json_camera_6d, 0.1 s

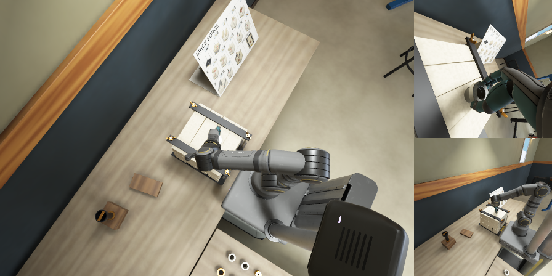R 33 13 1031, 17 26 95, 16 -96 23, 42, tips 13 17 104, 16 72 107, 3 71 105. Base. Camera 1243, 0 -27 -96
{"arm": {"position": [0.033, 0.013, 1.031], "rotation": [-0.973, -0.110, 0.205, 0.157, -0.960, 0.230], "gripper": 0.042, "thumb": [0.013, 0.017, 0.104], "index": [0.016, 0.072, 0.107], "middle": [0.003, 0.071, 0.105]}, "base": [0.000, 0.000, 0.000]}

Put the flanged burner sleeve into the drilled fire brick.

{"arm": {"position": [0.033, 0.015, 1.046], "rotation": [-0.974, -0.105, 0.202, 0.157, -0.953, 0.258], "gripper": 0.027, "thumb": [0.013, 0.040, 0.097], "index": [0.016, 0.064, 0.107], "middle": [0.004, 0.054, 0.101]}, "base": [0.000, 0.000, 0.000]}
